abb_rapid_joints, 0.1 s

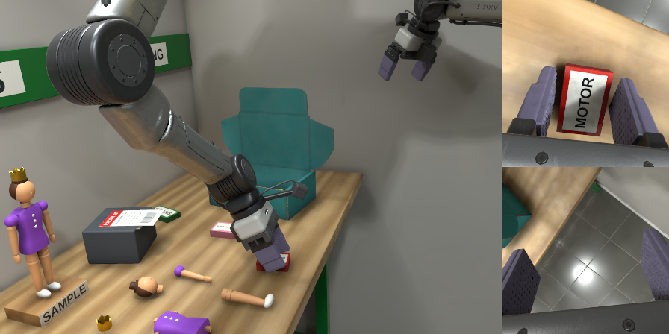R joints 48 26 -70 104 -128 70 19, 479 -6 305, 19 42 -89, 79 -61 -12, 94. L joints -53 -1 -5 103 29 -45 89, 14 128 23, 13 -42 -90, -96 -28 0, 51. Torso joints 603. Base. Camera -639 -207 445, 82 47 -31, 48 -88 -7
T_ROB_R: MoveAbsJ [48.1,26.2,-70.2,104.2,-127.7,69.8,18.5], vmax, fine, tool0;
T_ROB_R: g_MoveTo 94.0;
T_ROB_L: MoveAbsJ [-52.5,-0.6,-5.0,102.9,28.9,-45.3,89.1], vmax, fine, tool0;
T_ROB_L: g_MoveTo 50.5;
Set_torso [603.4];
Set_base [0.0,0.0,0.0];

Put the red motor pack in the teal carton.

T_ROB_L: MoveAbsJ [-52.3,-0.6,-4.8,102.7,28.8,-45.7,89.3], vmax, fine, tool0;
T_ROB_L: g_MoveTo 46.5;
Set_base [-0.2,-0.1,0.0];
